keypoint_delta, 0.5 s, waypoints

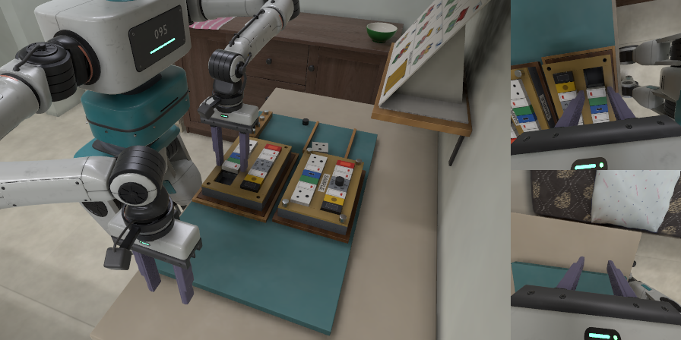R -149 558 349, 0 100 0, -93 0 37, 56. L -61 573 718, 0 100 0, -93 0 37, 56. Base. Camera 658, 0 64 77, 100 0 0

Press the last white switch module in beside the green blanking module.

R500500500499501499500501500 L499491500534499487467499513 B500500500
